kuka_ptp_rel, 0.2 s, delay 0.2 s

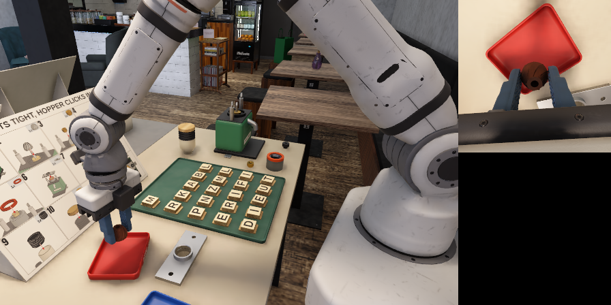R joints -28 40 103 0 36 25, 535 252 78, 0 0 -100, 5 -100 0, 32. Torso joints 506. Base. Camera 107 525 500, 47 -75 -46, -84 -54 2

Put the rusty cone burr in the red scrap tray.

PTP_REL {A1 0.01, A2 0.47, A3 -0.15, A4 0.00, A5 -0.30, A6 -0.01}
GRIP(22.6)
